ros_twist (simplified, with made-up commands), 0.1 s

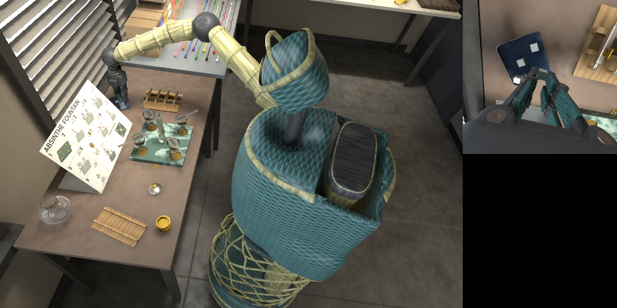R 950 -280 844, 1 0 -100, -98 -21 -1, 16. Base. Camera 34 593 1869, 19 -59 -78, -92 -39 7

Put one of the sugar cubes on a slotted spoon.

twist: {linear: {x: -0.165, y: 0.071, z: 0.151}, angular: {x: 0.01, y: -0.03, z: 0.32}}
gripper: {position: 0.013}
cmd_vel: {linear: {x: 0.000, y: 0.000}, angular: {z: 0.00}}
